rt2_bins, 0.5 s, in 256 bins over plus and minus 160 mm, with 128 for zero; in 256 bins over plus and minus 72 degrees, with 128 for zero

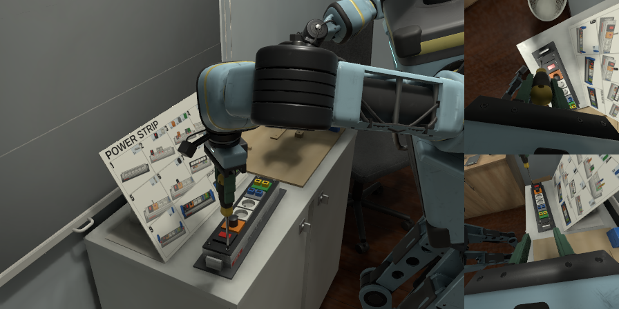R 359 -271 250, 21 76 -62, 96 -27 0, 46. L 454 187 215, 1 0 -100, 58 -81 1, 33. Base. Camera 270 922 753, 19 -84 -51, -98 -21 -2

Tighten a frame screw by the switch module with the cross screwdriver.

0 128 128 128 128 128 128 149 128 127 128 128 128 27 255 128 128 128
